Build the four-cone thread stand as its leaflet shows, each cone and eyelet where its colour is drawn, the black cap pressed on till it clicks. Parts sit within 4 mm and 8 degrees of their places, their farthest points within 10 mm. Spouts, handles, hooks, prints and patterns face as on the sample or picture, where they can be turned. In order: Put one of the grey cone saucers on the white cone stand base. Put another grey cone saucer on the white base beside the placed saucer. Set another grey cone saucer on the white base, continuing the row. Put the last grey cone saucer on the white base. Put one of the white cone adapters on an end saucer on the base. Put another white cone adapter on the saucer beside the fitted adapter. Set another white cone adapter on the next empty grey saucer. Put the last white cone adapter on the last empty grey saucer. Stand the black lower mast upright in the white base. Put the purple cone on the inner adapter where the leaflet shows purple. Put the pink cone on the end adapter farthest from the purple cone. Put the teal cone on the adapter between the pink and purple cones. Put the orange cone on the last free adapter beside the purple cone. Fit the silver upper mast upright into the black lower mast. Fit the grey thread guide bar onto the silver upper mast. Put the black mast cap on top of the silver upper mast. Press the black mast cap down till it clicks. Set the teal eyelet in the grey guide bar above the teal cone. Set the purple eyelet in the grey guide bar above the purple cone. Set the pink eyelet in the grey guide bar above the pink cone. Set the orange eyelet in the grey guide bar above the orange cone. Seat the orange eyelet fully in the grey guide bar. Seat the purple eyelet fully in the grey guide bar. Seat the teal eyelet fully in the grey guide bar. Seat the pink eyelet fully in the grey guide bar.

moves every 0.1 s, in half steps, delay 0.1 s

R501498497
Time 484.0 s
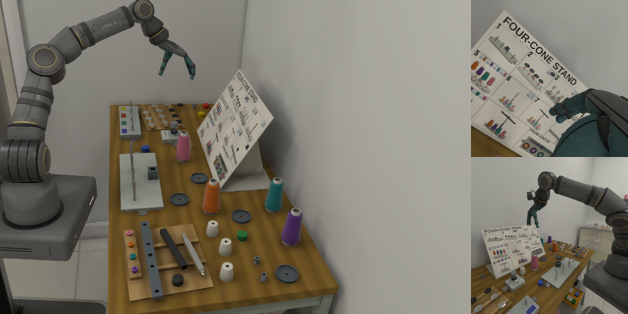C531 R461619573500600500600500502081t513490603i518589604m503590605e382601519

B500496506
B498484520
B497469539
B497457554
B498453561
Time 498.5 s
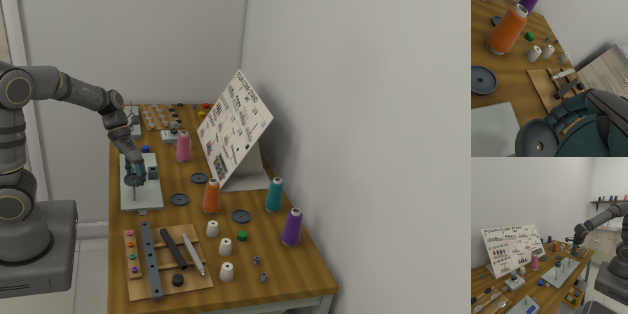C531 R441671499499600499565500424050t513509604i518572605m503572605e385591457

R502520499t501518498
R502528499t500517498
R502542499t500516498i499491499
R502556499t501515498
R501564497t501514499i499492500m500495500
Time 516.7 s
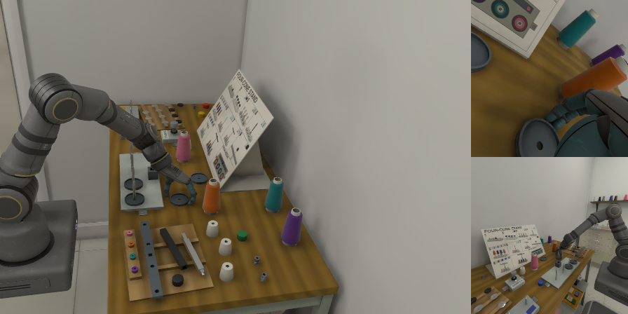C531 R473691507500600500596500472061t513502605i517576606m504576605e409598461

Rt500511500i500494500m500497500
Rt501518498i500490499m500495499
R502494499t501518498i500488499m500493499
R502482499t501519497i500486499m500491499
R498460501502494499500
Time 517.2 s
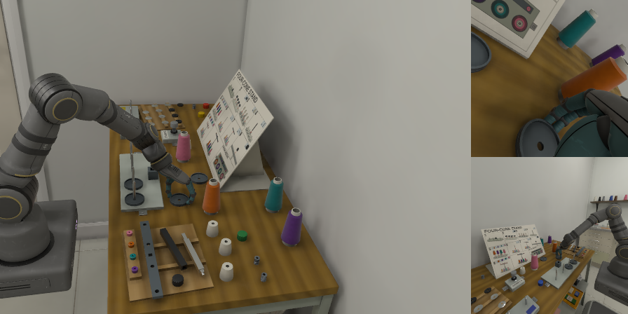C531 R473691507500600500596500472050t513509605i518572605m504572605e409598461

R493434504500484500500
R480416513500474500500
R463410525500464500500
R441418542500458500500t501517498i499489499m500493499
R421432555500454500500t501516498i499490499m500494499
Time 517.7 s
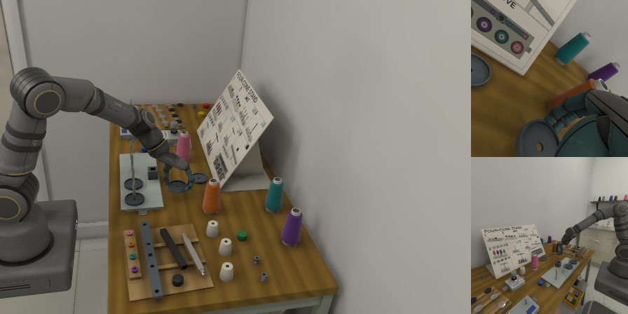C531 R470678509500600500599500483049t513509605i518571606m503571605e399593458

R407452568500454500500t501515498i499491499
R398468575500456500500t501514498
R392480578500458500500
R391486579500458500500t500514499i500492500
R396492576501460502500t500513499m501495499
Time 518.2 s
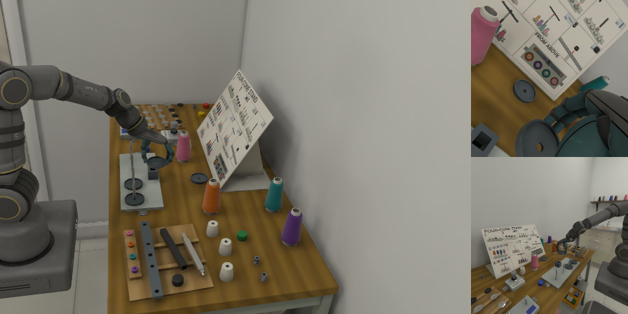C531 R451668522501600500599499516050t513508604i517571605m503571605e383590457

R405502569501462502500
R425510555501468502500
R450518534500474500500t500515498i499491499
R476516518501484502500t500516498m500494499
hold
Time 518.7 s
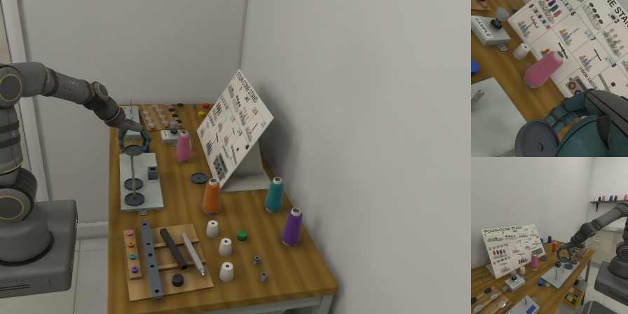C531 R433669536501600500591499541050t513508604i518571606m504571605e380590457

R498504501
R502502499t501515499
Rt501514499m500495500
Ri500492500
Rt501513499
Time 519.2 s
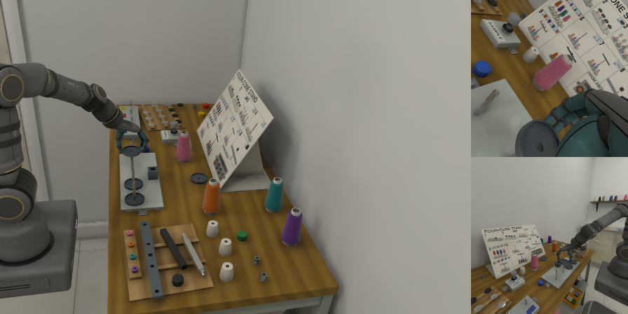C531 R431670537500600500590500544050t513508604i517570605m504571605e381590457

R502500499497500499500
R504502500496500497500
R503506501t501515499i499491499
R503510501t501516499i499490499m501494499
R502512499t501516498
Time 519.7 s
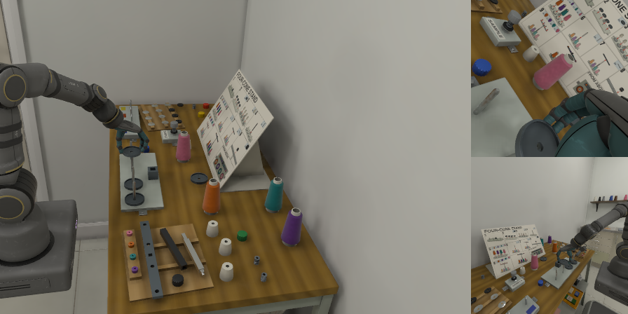C531 R431671537501600499590500544050t513508604i518571606m503571606e382590458

R502516499
R502520499t501517498
R502528499
R502542499
R502556499t500515498m500494499
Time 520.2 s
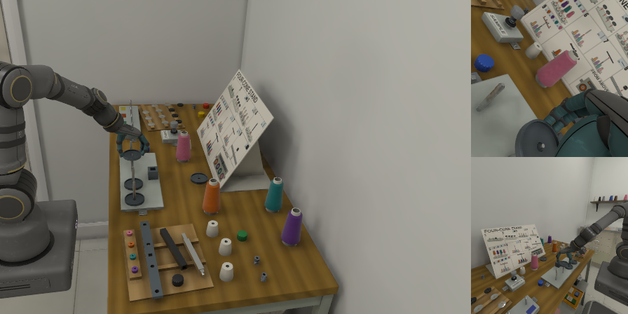C531 R431674537501600499590500544050t513508605i517571605m504571605e385591458

R502564499e558512518
R502564499i500492500
R502548499
R502532499t500514499m500495499
Ri499492499
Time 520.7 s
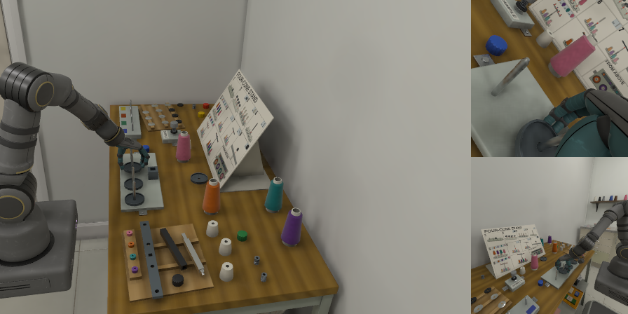C531 R432686537501600498590500544050t513508604i518570606m504571605e395593462

R502506499t501515499
Rt501517498i499491499
hold
Rt501516498
hold
Rt500508500i500496500m500497500
Rt500500501i500499500m500499500
Rt500499500i500501500m500501500
Rt500499500i500502500m500502500
Rt500499500i500503500m500503500
Rt500498500i500503500m500503500
Rt500493500i500506500m500508500
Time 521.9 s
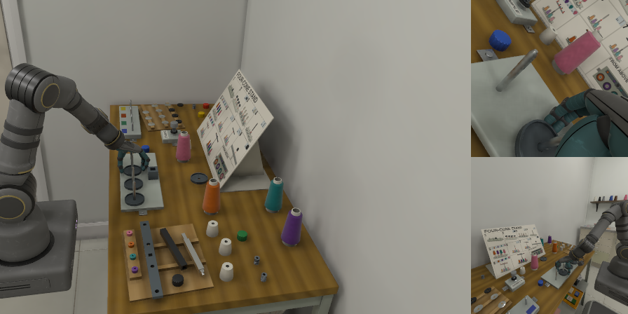C531 R432688537501600499590500544055t513505605i517573605m503573605e397593463

Rt500495500m500509500
Rm500508500
Rm500505500
R501494497m500501500
R501482497m500498500
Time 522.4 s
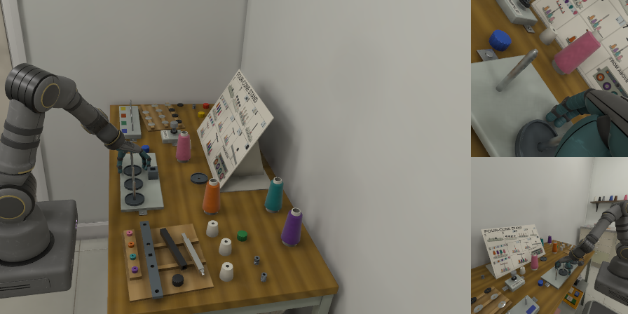C531 R432688537501600499590500544068t513500605i517578605m503582605e397593463

R503462498500496500500t500498500i500502500m500499500
R507440501500490500500m500499500
R522430499500482500500
R542428497501472502500
R571436497501462502500
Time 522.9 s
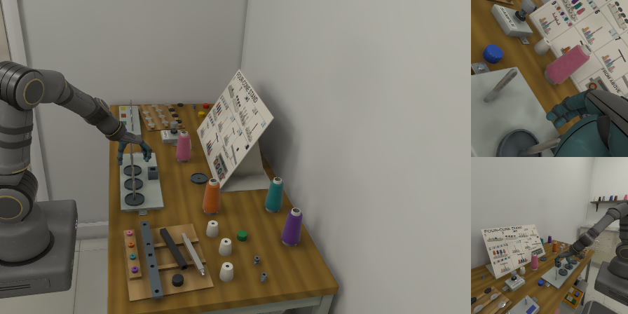C531 R433679537501600498587500549070t512498605i517580605m503581605e390591460

R599450498500456500500
R621464499502454499500
R632480498500456500500
R636492498500456500500
R633502497500456500500e644556466
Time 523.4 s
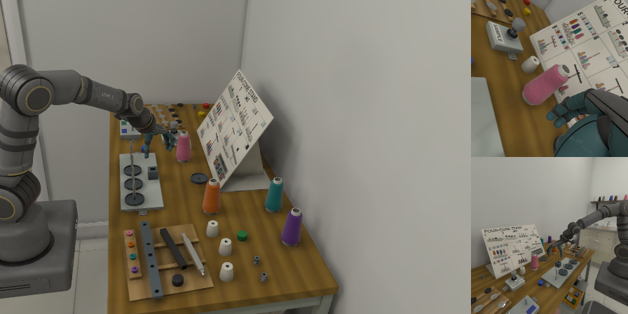C531 R455670537500600499568501573070t512498605i517580605m503581605e396592457

R631514496502456499500e645574465
R623526496502456499500e637590467
R607542495502458499500
R585558496502460499500
R555560497500466500500
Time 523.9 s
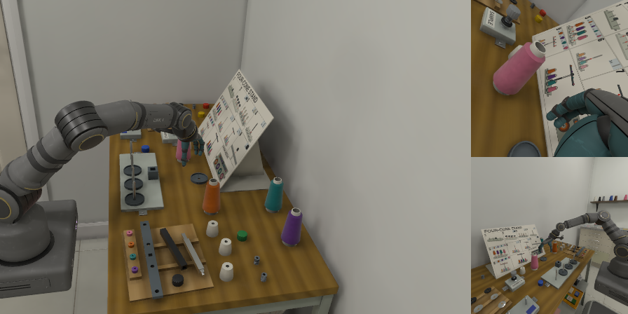C531 R480675537500600500542500591070t512498605i517580605m503581605e425607451

R531554499500474500500
R512536500
hold
R500506500
hold
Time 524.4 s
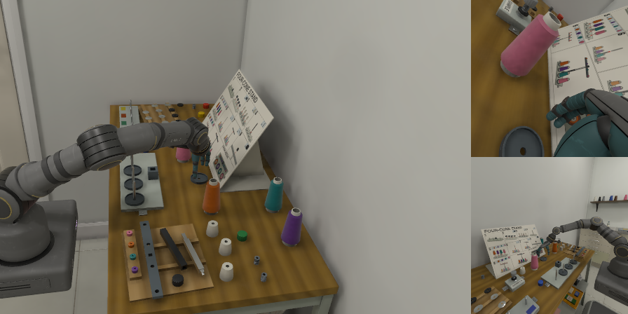C531 R486684537500600500529500596070t512498605i517580605m503581605e435619450

R499500498500498500500
hold
hold
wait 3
R500506500
R500514500
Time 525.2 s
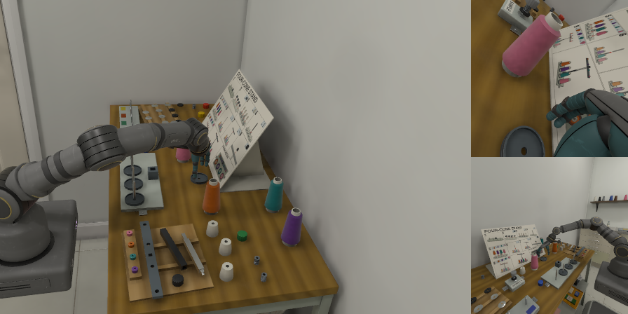C531 R485684537500600500528500596070t512498605i517580605m503581605e435619450

R500528500
R500536500
R500536500
R500526500
hold
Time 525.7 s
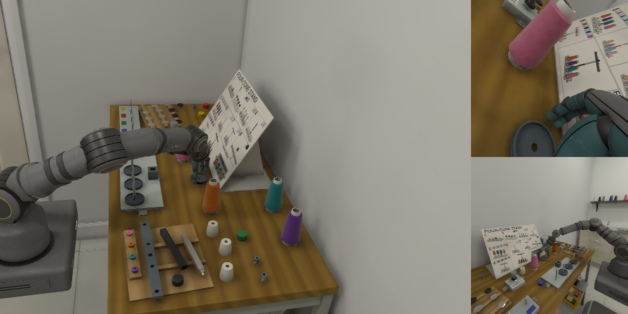C531 R485690537500600500528500596070t512498605i517580605m503581605e436621450

hold
hold
Rt500502500i500498500m500497500
Rt500508500i500492500m500492500
Rt500507500i500496500m500496500
R500500500i500497500
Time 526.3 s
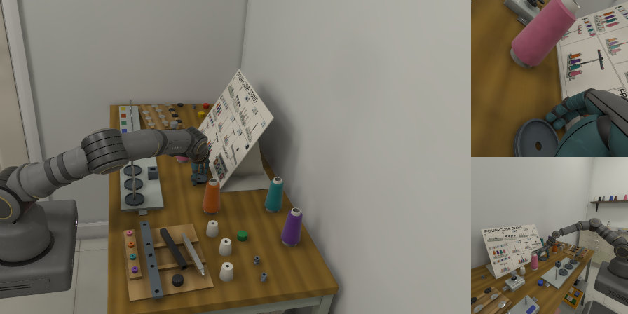C531 R485691537500600500528500596061t513502605i517576605m503576605e436622450

Rt500500499i500499500m500498500
Rt500504500i500496500m500495500
Rt500504500i500496500
Rt500505500i500496500m500495500
Rt500506500i500497500m500499500
Rt501514499i500492499m500497499
R501498497t501520498i500488499m500494499
R501488497
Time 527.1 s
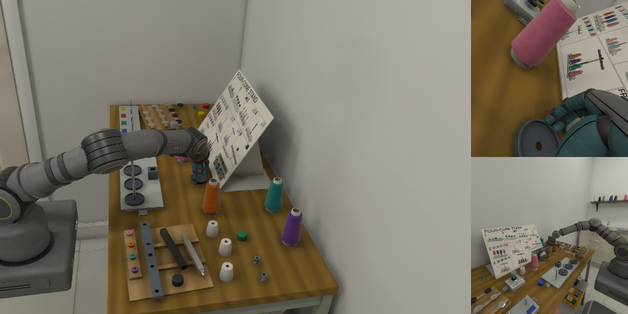C531 R485691537500600500528500596052t513508604i517571605m503572605e437622450

R499472498502502499500t501520497i500486499m500492499
R494446501502508499500
R486424503500514500500
R467412511500520500500t501519498i499487499
R443412518500526500500t501517498i499488499m501493499
